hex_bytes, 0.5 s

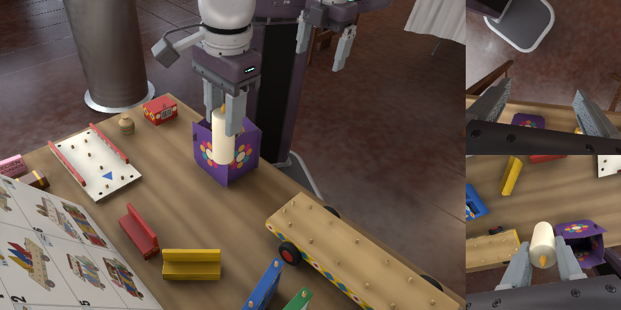R -2 328 436, 0 100 -2, -66 1 75, 37. L 207 350 713, 0 100 1, 65 0 -76, 94. Base. Camera 550, 2 68 73, 100 -4 0

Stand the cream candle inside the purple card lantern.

462B8580B800800800ACD800800800800800800000800800800
